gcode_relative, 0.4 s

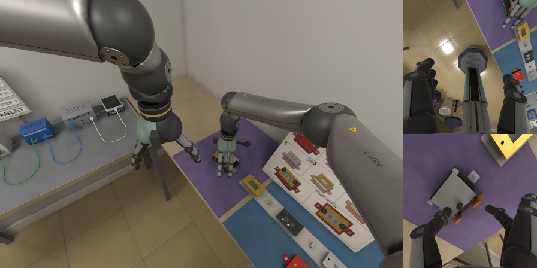R 620 -106 923, -1 0 -100, -100 9 1, 65, tips 0 -45 145, 23 98 134, 0 38 146, -23 100 132. L 402 87 1225, 0 0 -100, 0 -100 0, 126, tips 0 76 145, 23 -74 147, 0 -74 147, -23 -74 147. Base. Camera 137 1 1588, 69 0 -72, 0 -100 0

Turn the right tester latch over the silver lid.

T1 G91 G1 X-6.1 Y-0.4 Z0.1 A-0.1 B0.1 C-12.6 S45.0
T1 M100 (thumb) 0.0 14.3 0.1
T1 M100 (middle) 0.0 -7.3 0.6
